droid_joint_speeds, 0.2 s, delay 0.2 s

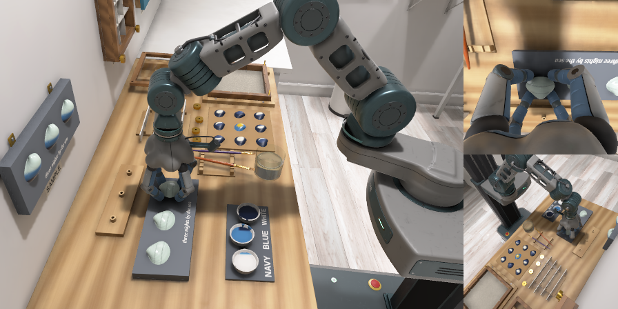R joints 21 -30 40 92 0 48 -40, 641 14 38, 0 0 -100, 65 76 0, 44, tips 0 -32 157, 32 0 157, 0 31 158, -32 0 157. Torso joints 574. Base. Camera 502 620 670, 1 -77 -64, -99 -7 8

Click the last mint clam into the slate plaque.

[0.00, 0.00, 0.01, 0.00, 0.00, 0.00, 0.00, 0.67, 0.000, -0.006, 0.000, 0.005, 0.000, 0.000, 0.000, 0.006, 0.000, -0.006, 0.000, 0.000, 0.000, 0.000, 0.000, 0.00]
